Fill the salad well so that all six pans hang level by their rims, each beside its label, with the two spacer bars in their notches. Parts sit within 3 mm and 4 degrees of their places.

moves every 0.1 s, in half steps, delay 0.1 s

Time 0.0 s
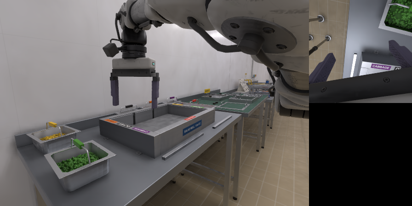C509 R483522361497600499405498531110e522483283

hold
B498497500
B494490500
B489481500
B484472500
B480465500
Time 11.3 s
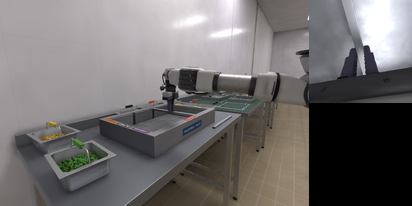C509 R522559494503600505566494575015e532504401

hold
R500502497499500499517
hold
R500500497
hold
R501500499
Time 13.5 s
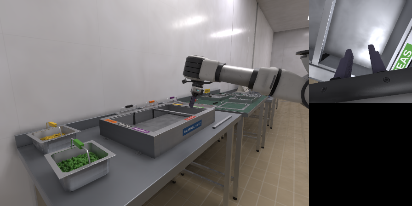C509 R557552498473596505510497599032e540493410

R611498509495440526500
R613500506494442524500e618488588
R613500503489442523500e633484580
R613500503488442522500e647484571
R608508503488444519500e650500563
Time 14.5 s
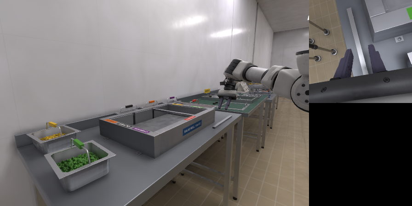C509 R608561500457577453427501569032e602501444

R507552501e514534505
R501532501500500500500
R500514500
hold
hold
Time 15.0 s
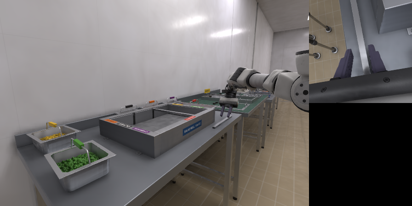C509 R610571500457577452425501567032e604506445

hold
R500482500
R500462500500504500500
R501438501500516500500
R504430504500532500500
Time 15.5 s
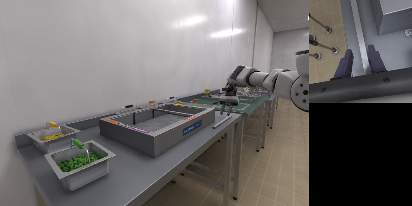C509 R610566500457577453427501568032e603504445

R506434506500546500500
R507450507500556500500
R509468508500560500500
R510478510500562500500
R513486510501562501500
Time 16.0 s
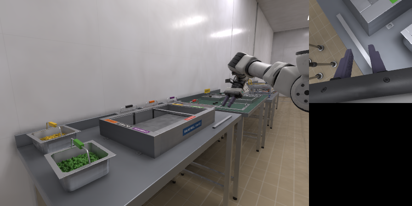C509 R612553502440577478467501595032e598487441

R513490510501562501500
R514496508500560500500
R513498510499560501500e466474484
R516500510500560500500e454490487
R516500510500560500500e445504489
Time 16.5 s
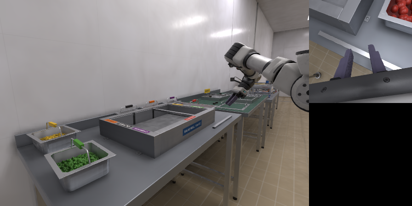C509 R615551504436577509515501599032e593479437

R517502508500562500500e439516489
R519500509500562500500e437520487
R520502508500560500500e435528487
R520500508500560500500e437522485
R521502507500560500500e436530483
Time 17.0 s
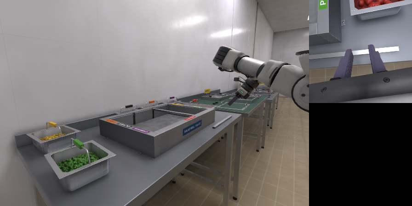C509 R620551506450577540563501578032e578482434

R521500507501562501500e440524479
R521502507500562500500e444514474
R523500505500560500500e448500470
R524500504500560500500e451500470
R526502502500560500500e454502470
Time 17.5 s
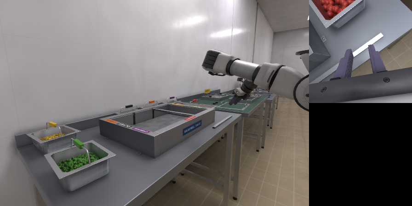C509 R626551508480577561595500530032e561486427

R524504501500562500500
R524504501501562499500
R524508498501562499500
R524512498500562500500
R525520497500562500500
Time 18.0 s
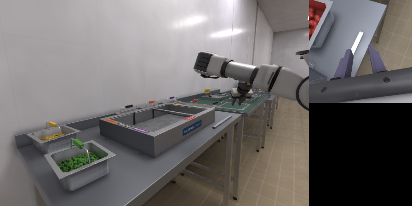C509 R632552508511576564599500483032e552489422

R524526498500560500500
R521542495500556500500
R518554495500550500500
R513562495500538500500e492544503
R507560498500522500500e497538506
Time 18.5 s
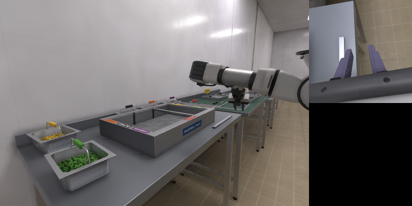C509 R637562507539576551580500440032e547497419

R503546500500510500500e502522504
R500530500e500518503
R500514500e501506501
Re503500503
hold
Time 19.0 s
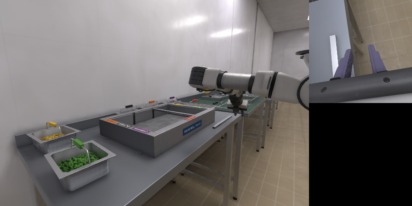C509 R638570507543576549575500434032e547503420

hold
hold
R500482500500500500492
R499462499
R494438497499500504500
R486426495496500507500
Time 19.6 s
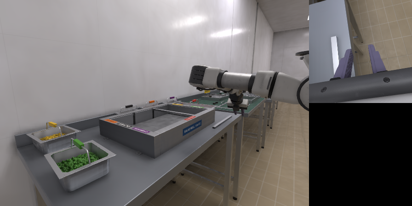C509 R638565506543576549575500434032e547500419

R469428489490500516500
R449444484486498526500
R426466476481496537500
R410484472477496544500e511450491
R407506473477496544500e507478498
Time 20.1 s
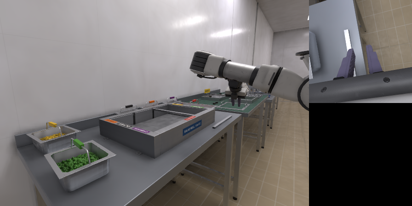C509 R628552503528586542576507435024e548487416

R416524475478496540500e509490505
R436546480484496532500
R454560487488498524500
R474566492493498513500
R489560497
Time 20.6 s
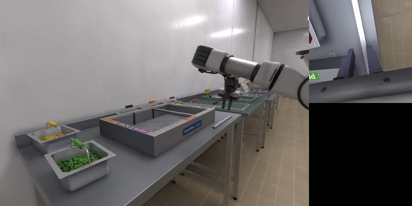C509 R610559498499596528573519435024e549484417

R499544499499500501500
R500528500
R500514500
hold
hold
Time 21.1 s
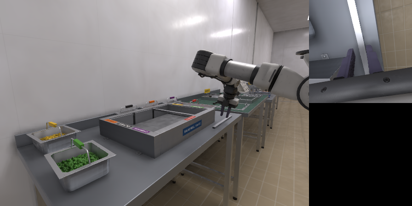C509 R608569497496597526573520435024e550488419

hold
R499514504
R499530507
R499538507
R500534506
R500520503
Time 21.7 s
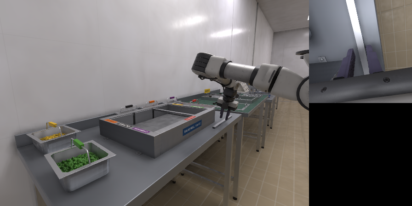C509 R608574498497597526573520435024e550491420

hold
hold
R500500500500500500476
R500500500
hold
hold
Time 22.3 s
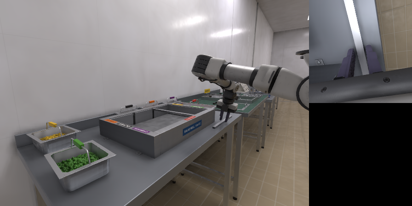C509 R608576499496596526573520435017e550492421

hold
hold
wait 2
R500484500
R501462499
R496432496500496500500
